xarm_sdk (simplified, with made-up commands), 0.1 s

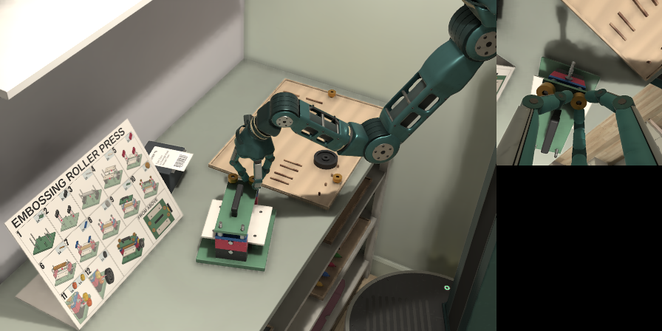R 560 98 134, -1 0 -100, -97 24 1, 23, tips 0 -21 152, 17 10 151, -16 9 151. Base. Camera 451 1415 1303, 7 -76 -65, -99 -10 1
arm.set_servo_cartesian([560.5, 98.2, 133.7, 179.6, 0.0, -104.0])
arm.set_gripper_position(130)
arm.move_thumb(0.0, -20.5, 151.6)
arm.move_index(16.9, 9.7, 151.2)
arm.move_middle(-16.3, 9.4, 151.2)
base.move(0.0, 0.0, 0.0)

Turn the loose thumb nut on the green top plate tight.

arm.set_servo_cartesian([561.5, 97.2, 134.4, 180.1, 0.1, -89.6])
arm.set_gripper_position(28)
arm.move_thumb(0.0, -9.4, 146.7)
arm.move_index(3.4, 2.1, 144.4)
arm.move_middle(-3.5, 2.1, 144.4)
